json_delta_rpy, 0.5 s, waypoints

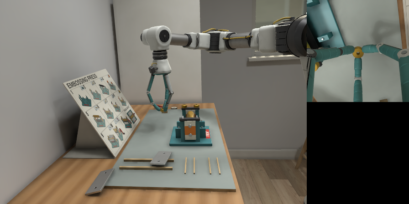R 513 -329 105, 0 0 -100, 55 -83 0, 16, tips 0 -14 199, 13 8 198, -12 8 199. Base. Camera 556 721 379, -1 -97 -23, -100 2 -6

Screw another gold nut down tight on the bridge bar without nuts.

{"arm": {"position": {"x": -30.7, "y": 84.1, "z": 25.5}, "rotation": {"roll": 0.1, "pitch": 0.4, "yaw": 51.3}, "grip": 0.01, "thumb": {"thumb_x": 0.0, "thumb_y": 10.0, "thumb_z": -3.1}, "index": {"index_x": -12.6, "index_y": -8.0, "index_z": -4.8}, "middle": {"middle_x": 13.0, "middle_y": -8.9, "middle_z": -5.0}}}
